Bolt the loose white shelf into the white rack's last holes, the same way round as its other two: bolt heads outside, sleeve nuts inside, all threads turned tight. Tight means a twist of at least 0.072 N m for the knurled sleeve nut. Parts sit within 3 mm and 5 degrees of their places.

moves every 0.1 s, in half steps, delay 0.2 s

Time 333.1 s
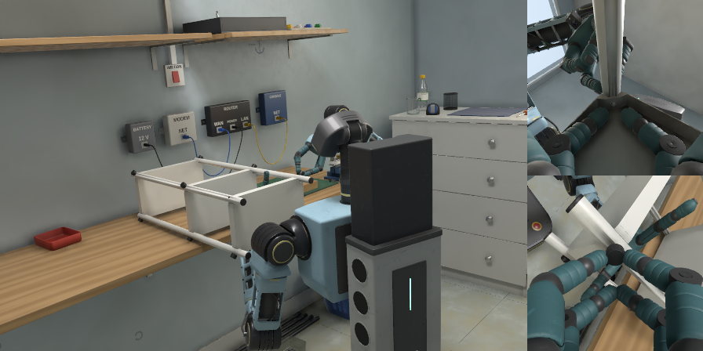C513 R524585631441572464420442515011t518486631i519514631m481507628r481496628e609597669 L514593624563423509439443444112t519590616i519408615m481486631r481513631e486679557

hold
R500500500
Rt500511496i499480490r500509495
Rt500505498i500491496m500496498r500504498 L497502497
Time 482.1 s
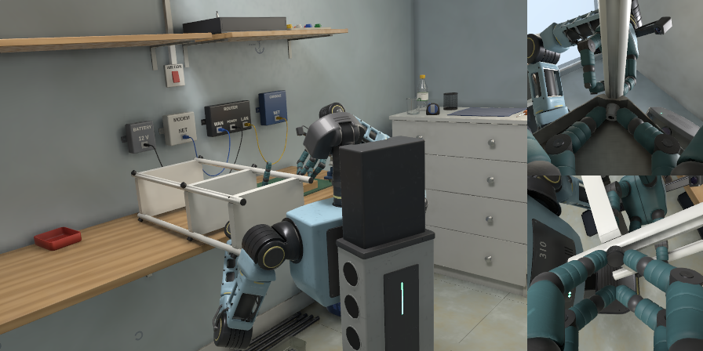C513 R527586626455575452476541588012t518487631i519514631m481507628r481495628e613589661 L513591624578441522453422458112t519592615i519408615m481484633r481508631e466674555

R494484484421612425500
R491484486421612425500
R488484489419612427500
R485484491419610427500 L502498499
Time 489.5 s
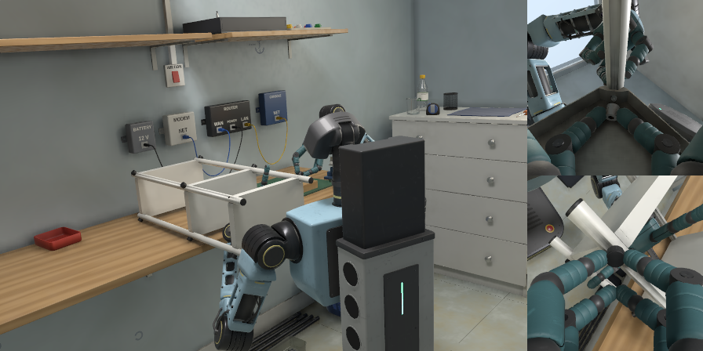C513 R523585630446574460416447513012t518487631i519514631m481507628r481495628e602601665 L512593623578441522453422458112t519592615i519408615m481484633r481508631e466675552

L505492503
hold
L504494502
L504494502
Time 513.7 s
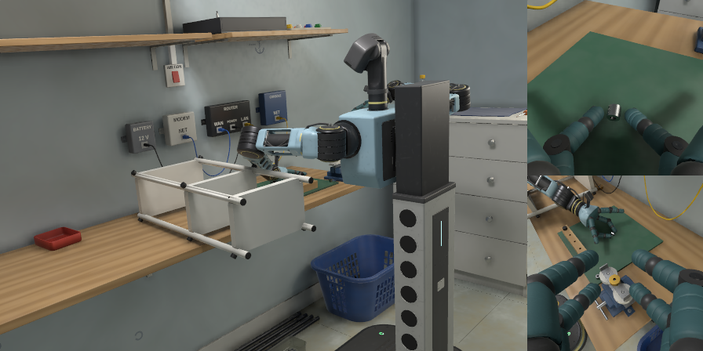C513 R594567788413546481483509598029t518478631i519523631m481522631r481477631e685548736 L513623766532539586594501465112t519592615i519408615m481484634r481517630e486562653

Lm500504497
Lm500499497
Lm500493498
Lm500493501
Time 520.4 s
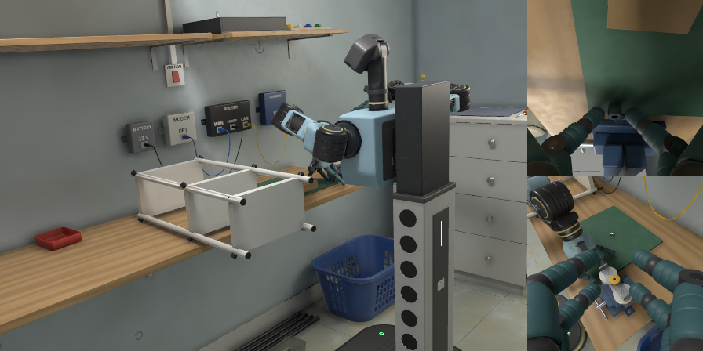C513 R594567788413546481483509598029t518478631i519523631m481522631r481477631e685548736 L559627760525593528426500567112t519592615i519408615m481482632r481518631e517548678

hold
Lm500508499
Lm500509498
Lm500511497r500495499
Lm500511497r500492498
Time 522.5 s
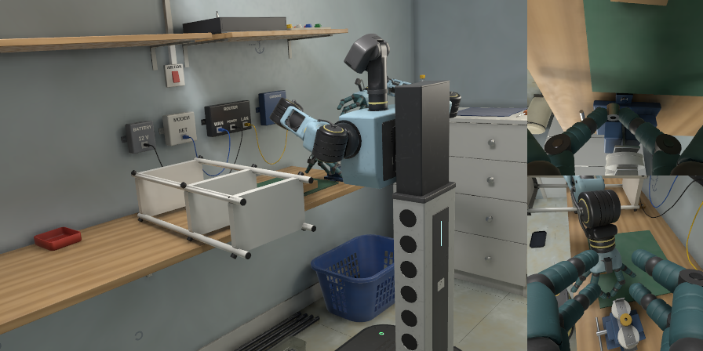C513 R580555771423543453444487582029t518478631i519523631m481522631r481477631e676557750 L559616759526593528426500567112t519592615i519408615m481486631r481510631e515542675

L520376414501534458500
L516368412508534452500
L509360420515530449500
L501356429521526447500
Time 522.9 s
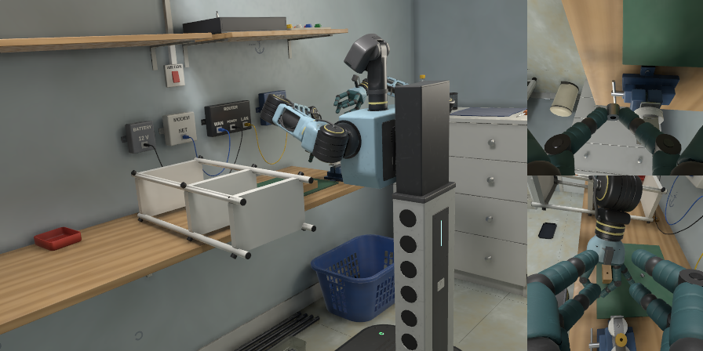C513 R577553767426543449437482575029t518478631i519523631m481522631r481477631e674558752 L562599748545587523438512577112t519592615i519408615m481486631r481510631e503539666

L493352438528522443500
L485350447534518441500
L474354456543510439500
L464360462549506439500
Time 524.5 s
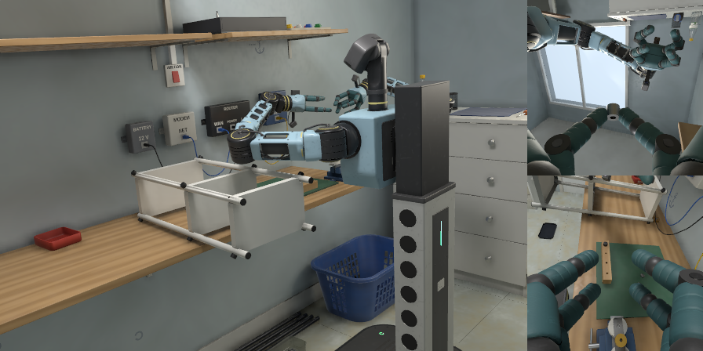C513 R577553767426543449437482576029t518478631i519523631m481522631r481477631e674558752 L550542730590509544457497590112t519592615i519408615m481486631r481510631e479562637

B493513493
B488522488
B483531484
B479540480
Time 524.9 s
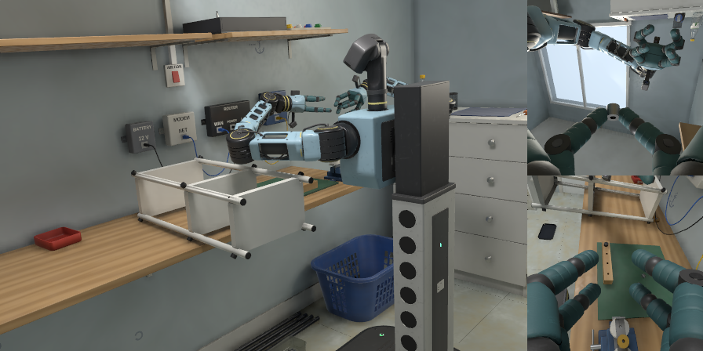C513 R578553761425543450439482577029t518478631i519523631m481522631r481477631e674558745 L550542725590510542459497591112t519592615i519408615m481486631r481510631e478562634

B476548475
B473554472
B471558470
B469562468
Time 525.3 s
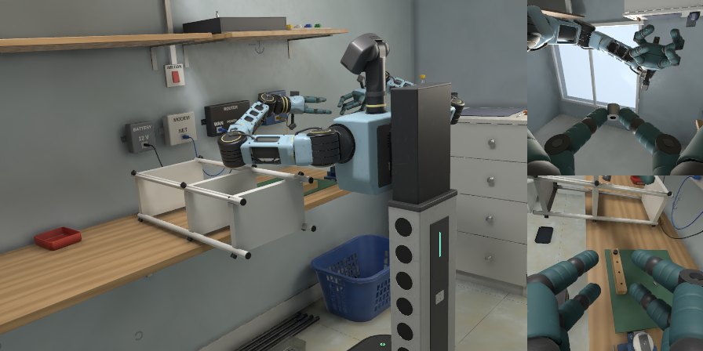C513 R579553744422543455444482580029t518478631i519523631m481522631r481477631e674558721 L549542709593509536464497593112t519592615i519408615m481486631r481510631e470562622

B468564466
B467565466
B467564467
B469562468
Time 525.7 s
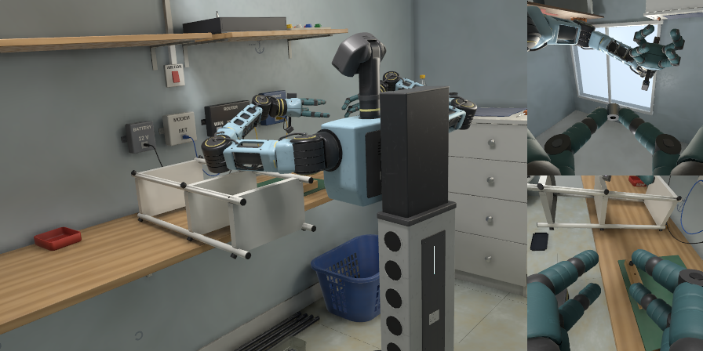C513 R578553715417543463452482586029t518478631i519523631m481522631r481477631e671558686 L545542683596509526474497597112t519592615i519408615m481486631r481510631e459562607

B471558470
B473553472
B476547476
B480539479
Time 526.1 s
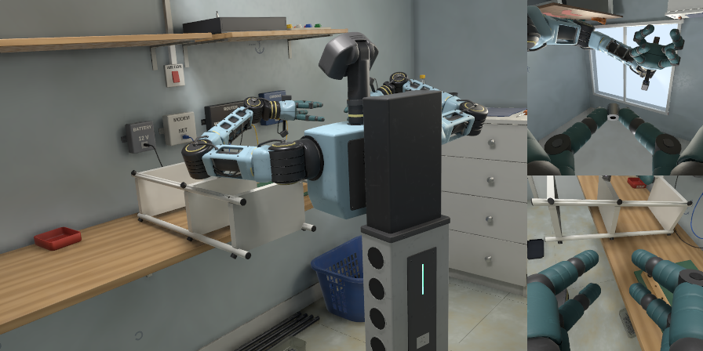C513 R576553694415543470459482589029t518478631i519523631m481522631r481477631e666558654 L540542665598509519482497598112t519592615i519408615m481486631r481510631e448562594

B484531484
B489522488
B494512494
hold
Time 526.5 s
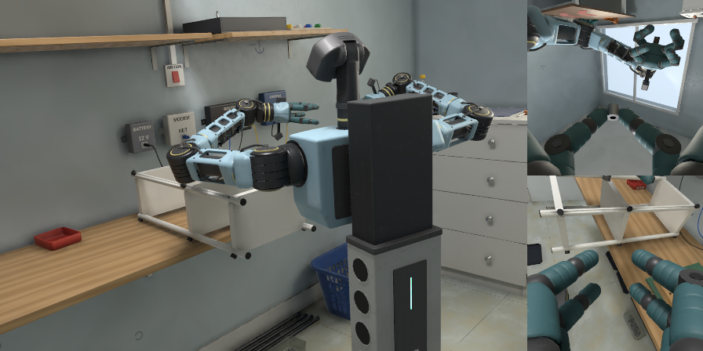C513 R573553680414543474463482591029t518478631i519523631m481522631r481477631e661558636 L536542653599509514486497599112t519592615i519408615m481486631r481510631e441562587

hold
hold
hold
hold
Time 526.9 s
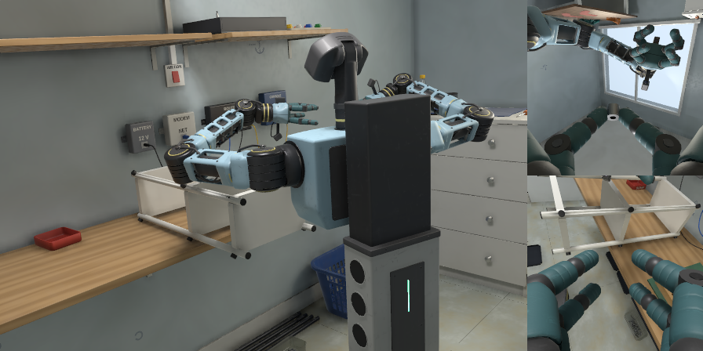C513 R574553680413543474464482591029t518478631i519523631m481522631r481477631e661558635 L537542654599510513487497599112t519592615i519408615m481486631r481510631e440562587

hold
hold
hold
hold
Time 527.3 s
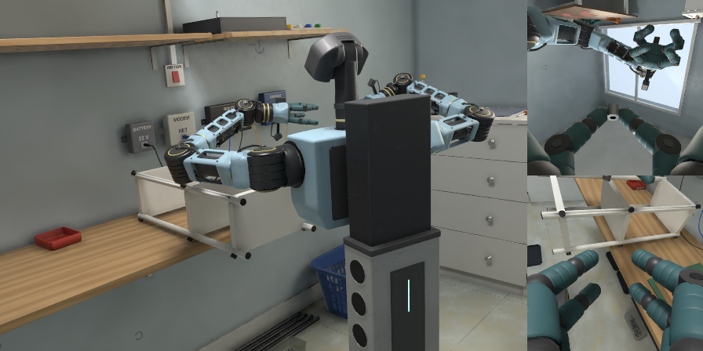C513 R574553680413543474464482591029t518478631i519523631m481522631r481477631e661558635 L537542653599509514487497599112t519592615i519408615m481486631r481510631e440562587

hold
R483486483507490499500 L482488491508498491500
R463474468514478501500 L463476484520496481500
R435454442527460501500 L432462473535494466500
R410438421538448502500 L401452462547492456500
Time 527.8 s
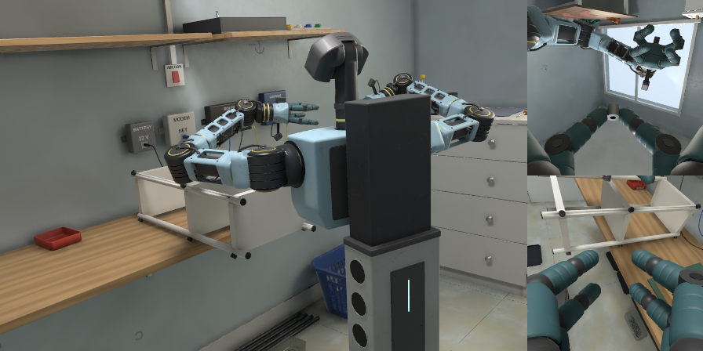C513 R572552678415544472460479589029t518478631i519523631m481522631r481477631e660559637 L535540652599506515486494599112t519592615i519408615m481486631r481510631e439564585

R396424404547440500500 L374452453554490453500
R391420395551438499500e371500617 L355460446557488453500
R392418390553440498500e355470604 L347472439555486457500
R392418387554442497500e348446586 L345482433551486461500
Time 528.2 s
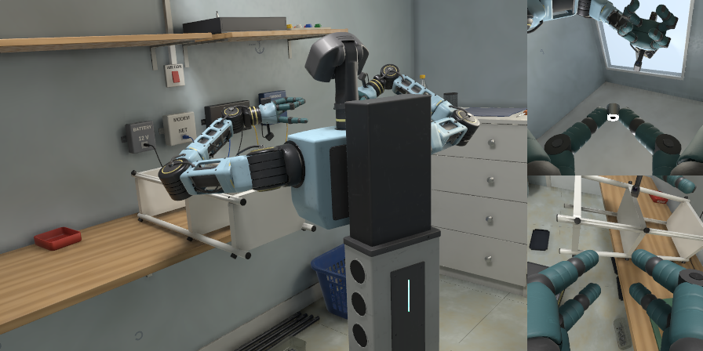C513 R560543668423550460440465572029t518478631i519523631m481522631r481477631e646563653 L521534648597483517479476595112t519592615i519408615m481486631r481510631e435577575

R394420383556446496500e340424567 L345494428547486466500
R396422383556452496500e344406543 L345502425543486470500
R409434396549460496500 L347512421541486474500
R429448413539470497500 L349520417538486477500
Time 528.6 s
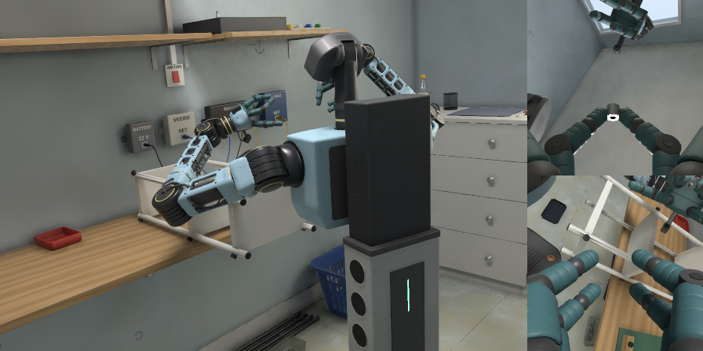C513 R543531651438564455422450538029t518478631i519523631m481522631r481477631e622553666 L497530639590459517465458584112t519592615i519408615m481486631r481510631e434588560

R456468443524482498500 L355528412535486479500
L361536410532484479500
R495494488 L371544409529482482500
L381550409524480483500
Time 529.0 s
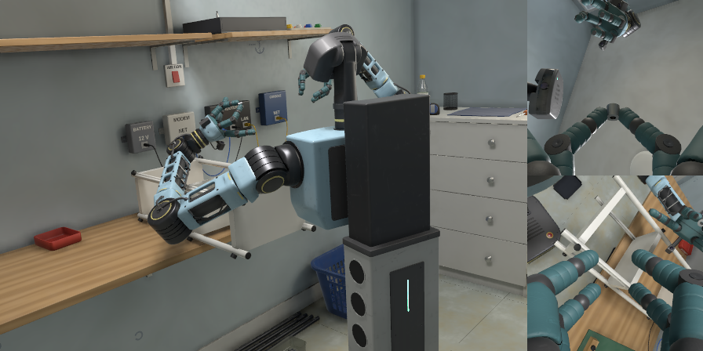C513 R532524639447575460416447514029t518478631i519523631m481522631r481477631e608542666 L473533626583446516453448571112t519592615i519408615m481486631r481510631e435593546

L394556409521478485500e520508414
L404560408520476486500e525508417
L416564411517474489500
L428568412514474489500
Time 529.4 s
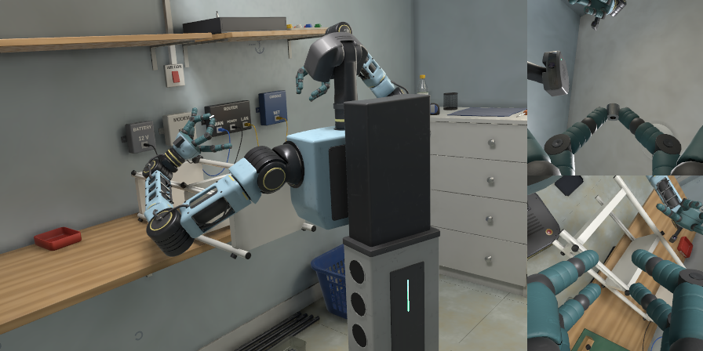C513 R532523638447575460416447513029t518478631i519523631m481522631r481477631e608542666 L454541613575437518440445558112t519592615i519408615m481486631r481510631e438594531

L438578411512470490500
L442590408509464492500
L451606403509456495500
L459620399506448498500
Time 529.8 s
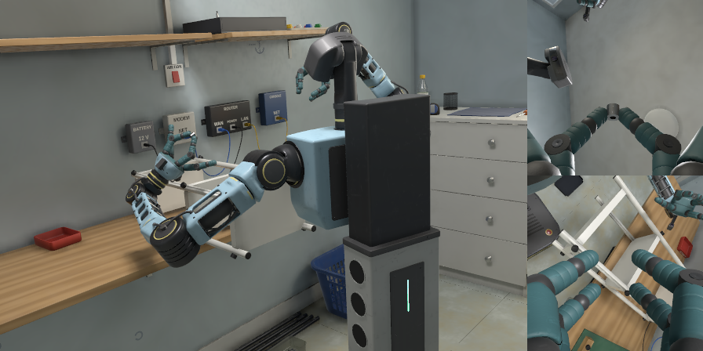C513 R532523638447575460416447513029t518478631i519523631m481522631r481477631e608542666 L442552600568431524429445544112t519592615i519408615m481486631r481510631e445598520

L472632399504442502500
L483640403502436506500e604538435
L495646411500430513500e605534445
L502650423498426520500e604530456
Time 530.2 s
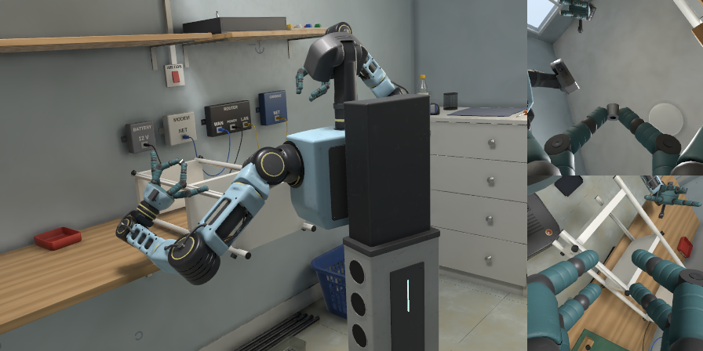C513 R532523638447575460416447513029t518478631i519523631m481522631r481477631e608542666 L435570586558430540419445522112t519592615i519408615m481486631r481510631e459605508

L508646437499424527500e599532473
L512642451497424534500e591532488
L513632466498426538500e581532498
L512624477496428542500
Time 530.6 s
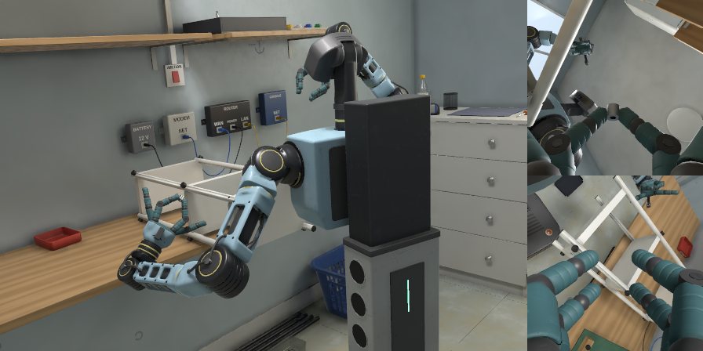C513 R532523638447575460416447513029t518478631i519523631m481522631r481477631e608542666 L435595574543436563425436486112t519592615i519408615m481486631r481510631e475610503

L512614490495432548500
L512602498494436549500
L511584504494446546500
L511564507495458538500
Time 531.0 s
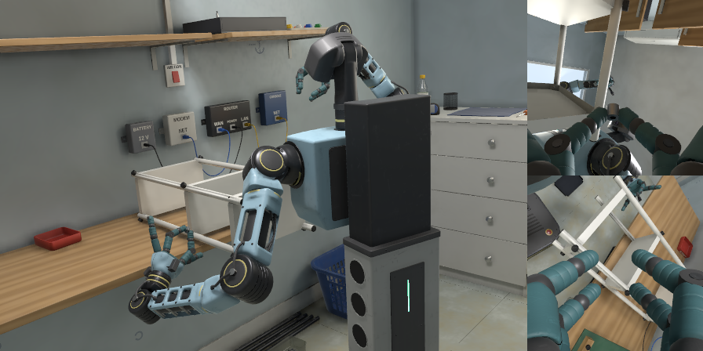C513 R532523638447575460416447513029t518478631i519523631m481522631r481477631e608542666 L436612572531444577447422465112t519592615i519408615m481486631r481510631e485615504

L508540506495474525500
hold
hold
L502500499500498503500
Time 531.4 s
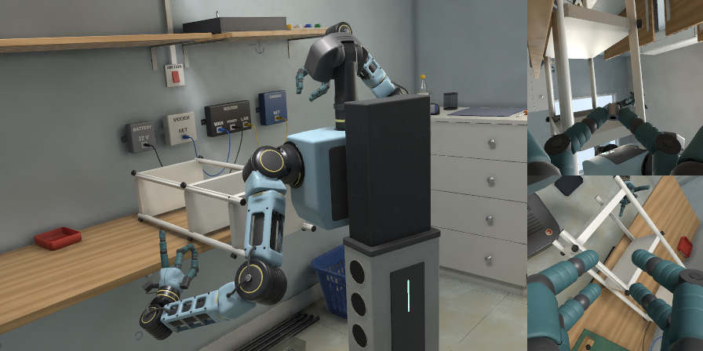C513 R532523638447575460416447513029t518478631i519523631m481522631r481477631e608542666 L437622573523452584472414458112t519592615i519408615m481486631r481510631e490617506

hold
hold
hold
hold
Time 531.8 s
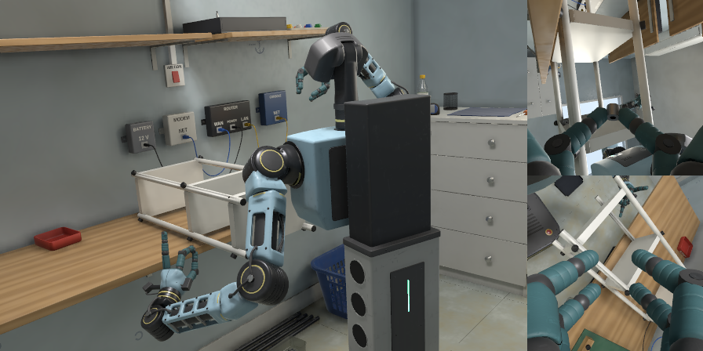C513 R532523638446575460416447513029t518478631i519523631m481522631r481477631e608542666 L437623573523452585474413458112t519592615i519408615m481486631r481510631e491617506

R504498499
R506500501 L503498500
hold
hold
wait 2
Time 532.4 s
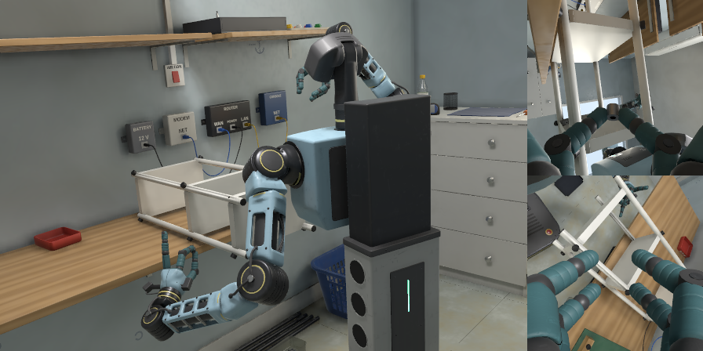C513 R532523639446575460416447513029t518478631i519523631m481522631r481477631e608543666 L437623573523452585474413458112t519592615i519408615m481486631r481510631e491617506

L502500499
R503506497e500508500 L502508499e498506501
R503518497e500518500 L502518499e498518501
R502534499e500534500 L503534500e500534500
R502548499e502548499 L503546500e500548500
R502560499e503560500 L502560499e498558501
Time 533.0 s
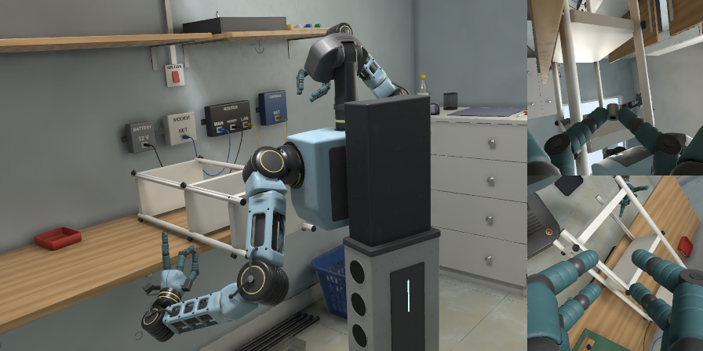C513 R532526639446575460416447513029t518478631i519523631m481522631r481477631e608545666 L437625573523452585474413458112t519592615i519408615m481486631r481510631e491619506

R503568497e504566502 L502568499e497562503
R503570497e504568502 L502570499e495562504
R503562497e501562502 L502562499e498560501
R503558497e500560500 L502558499e500558500
